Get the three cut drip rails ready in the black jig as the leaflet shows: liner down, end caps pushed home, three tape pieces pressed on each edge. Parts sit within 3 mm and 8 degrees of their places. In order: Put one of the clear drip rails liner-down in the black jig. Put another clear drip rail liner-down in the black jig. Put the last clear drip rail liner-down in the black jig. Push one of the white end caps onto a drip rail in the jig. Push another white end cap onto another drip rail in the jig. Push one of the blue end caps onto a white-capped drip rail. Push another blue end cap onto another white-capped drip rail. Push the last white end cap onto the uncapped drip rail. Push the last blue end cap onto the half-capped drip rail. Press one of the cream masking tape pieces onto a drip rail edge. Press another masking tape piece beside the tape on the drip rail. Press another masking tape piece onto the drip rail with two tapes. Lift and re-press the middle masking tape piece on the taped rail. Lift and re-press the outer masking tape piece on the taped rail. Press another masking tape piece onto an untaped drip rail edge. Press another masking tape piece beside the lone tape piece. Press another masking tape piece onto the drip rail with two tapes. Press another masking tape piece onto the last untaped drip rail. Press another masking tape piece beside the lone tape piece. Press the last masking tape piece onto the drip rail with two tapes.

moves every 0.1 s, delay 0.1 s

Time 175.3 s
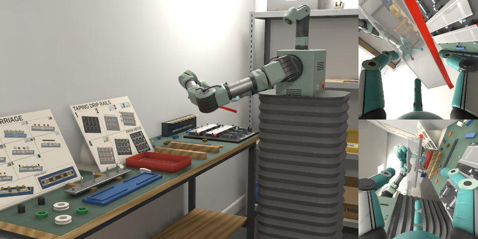C509 R563576914450501413517598491105t500439647i552530647m447530647e662563951 L539569875544536582466591478089t500556647i544473647m457473647e531564761

R488482471491487521500 L523474528509481480500
R485486458494491514500 L518480520507486485500
R483488451 L512487512505491490500
R483491448499498504500
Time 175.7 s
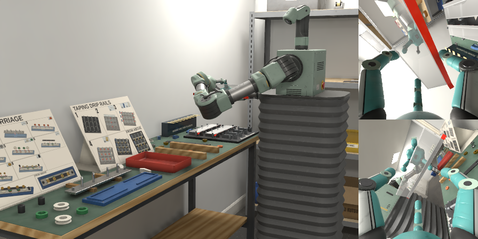C509 R559570905465482408496598482105t500439647i552530647m447530647e650570946 L545561885532520592491598482089t500556647i544473647m457473647e534572764

R486493455e485507492
R489495466
R494496479 L501498499
R497497489
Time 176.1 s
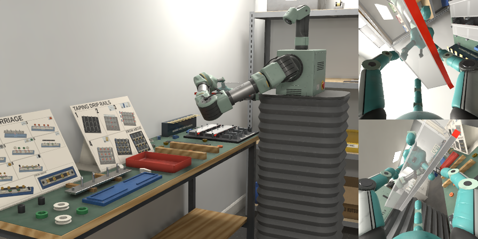C509 R554569892467481408494598482105t500439647i552530647m447530647e645573944 L546560886531517594495598483089t500556647i544473647m457473647e534573765

hold
hold
R501499498
hold
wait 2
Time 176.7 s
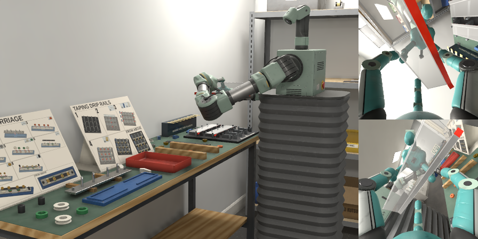C509 R553569890466481408494598482105t500439647i552530647m447530647e644574943 L546560886531517594495598483089t500556647i544473647m457473647e534573765

L501499498
R500499498
hold
L501499498
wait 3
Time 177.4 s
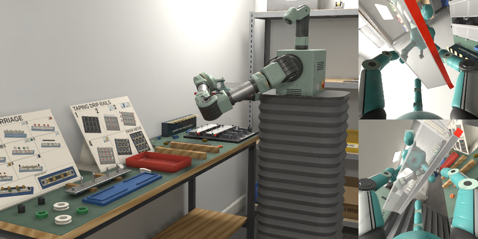C509 R553569890466481408494598482105t500439647i552530647m447530647e644574943 L546560886531517594495598483089t500556647i544473647m457473647e534573764

R501498496
R500497493
R499496488499501500500
R498496485
R497496485498501500500
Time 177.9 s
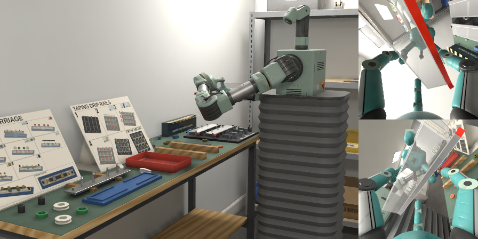C509 R553568888466481408494598482105t500439647i552530647m447530647e644574943 L546560886531517594495598483089t500556647i544473647m457473647e534573764

R498496488
R499497492
hold
hold
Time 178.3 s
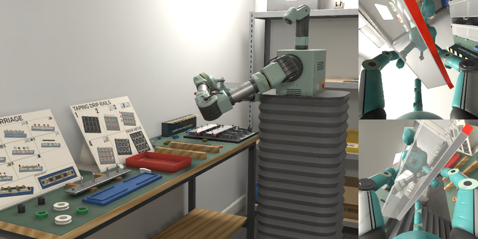C509 R552567884465479409494598480105t500439647i552530647m447530647e643576942 L546560885531517594495598483089t500556647i544473647m457473647e534573764

Rt500506500i497498500m503498500
Rt500507500i491495500m509495500
hold
Rt500502500i496498500m504498500
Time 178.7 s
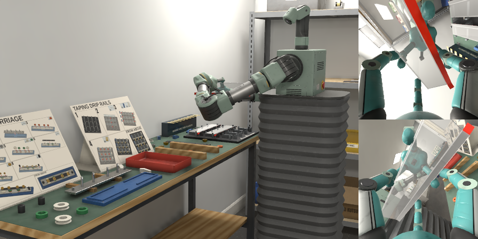C509 R552567884465479409494598480095t500444647i548528647m452528647e643576942 L546560886531517594495598483089t500556647i544473647m457473647e534573764

Rt500497500i497498500m504498500
Rt500501500i497497500
Ri496497500m504497500
Rt500504500i496497500m504497500
Ri496497500
hold
Rt500504500i496497500m503497500
hold
Rm503497499
hold
Rm504497499 Lm503503500
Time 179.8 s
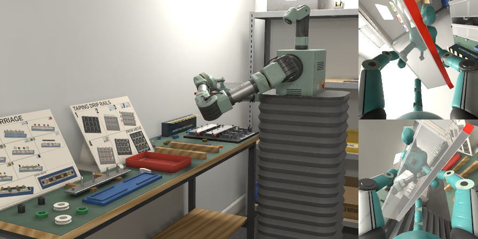C509 R552567884465479409494598480089t500444647i544527647m456526647e643576942 L546560886531517594495598483089t500555647i544473647m457473647e534573764

Rt500504500i496496499 Lt500498500i500501500m500502500
Lt500501500i504499500m495499500
Lt500504500i507497500m492497500
Lt500504500i507498500m492497500
Li506498499m493498500
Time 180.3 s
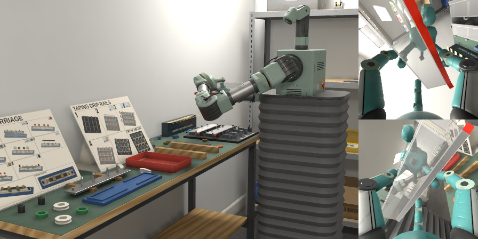C509 R552567884465479409494598480088t500444647i543526646m457526646e643576942 L546560886531517594495598483097t500558647i548471647m452471647e534573764

Li502499500m497499500
Li501500500
R501499500 L501498498m501500500
R503500504 L500497494
R505501509 L498496488
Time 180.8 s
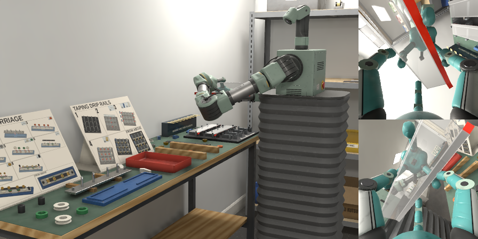C509 R552567884465479409494598480088t500444647i542526646m457526646e643576942 L546560885531517594495598483104t500559647i552470647m448470647e534573764

R509504515501502498500 L495496478500502502500
R513507519503504494500 L492497469499504504500t500496500i497501500m503502500
R517510521505508487500 L489502459497508508500t500488500i490505500m510506500
R521512519507511481500 L489507453494513513500
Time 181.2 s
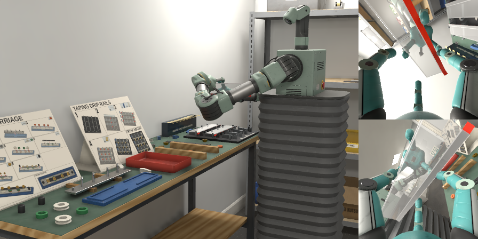C509 R554569889462482409497598482088t500444647i542526646m457526646e646575943 L544559879532519593492598483100t500558647i551471647m450471647e534572759

R523515515510516475500 L488513449492519519500i490505500m510506500
R523516509512519470500 L489518448490524524500t500496500i490506500m510506500
R523517505513521467500 L490522448489528526500t500497500i490506500m510506500
R522516504513521466500 L491523450488530528500t500489500i490506500m511506500
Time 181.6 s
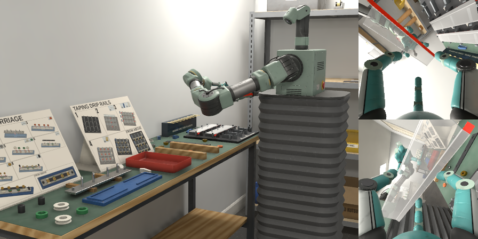C509 R561576894445505416522597491088t500444647i542526646m457526646e661567950 L540565863545535582468592478075t500547647i539477647m462478647e533566750

R521515503512520469500 L492522454489528526500t500488500i489506500m511506500
R518512503510518472500 L492520459490525524500t500488500i489506500m510506500
R516511502509517475500e504446510 L493519463491522522500t500488500i495503500m505503500
R515510502509515476500e495449507 L494518465491521520500t500494500i495503500m504502500
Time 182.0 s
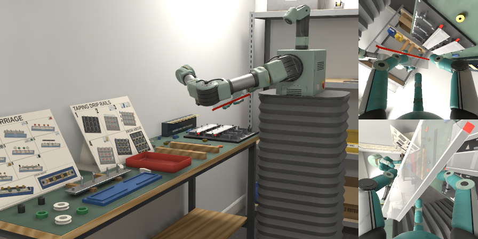C509 R567582896436536432553585495088t500444647i542526646m457526646e671550955 L538573848553557562438576483047t500534647i526484647m474485647e530555746

R515509502509515477500e491451505 L495517466491520520500t500494500
R515510501509515476500 L496517466491520520500t500497499i494504498m506503498
R515512501510516474500 L495519463490522522500t500498500i499501500m501501500
R516514502511518471500 L495522459489525524500
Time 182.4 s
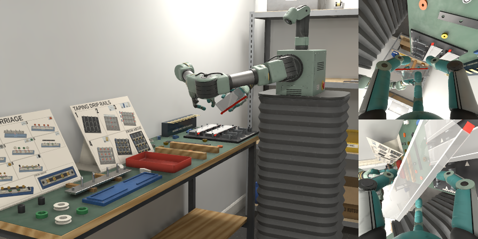C509 R571586896439558447572569492088t500444647i542526646m458526646e669534957 L535580836550574544419559493036t500527646i522487646m478487646e529548745

R517515503512521468500 L494524455488527526500i502499500
R517516504514522467500 L494526453488529528500
R517517504514523466500 L493526451488529529500
R517518503515523465500e440473489 L494527450488530529500
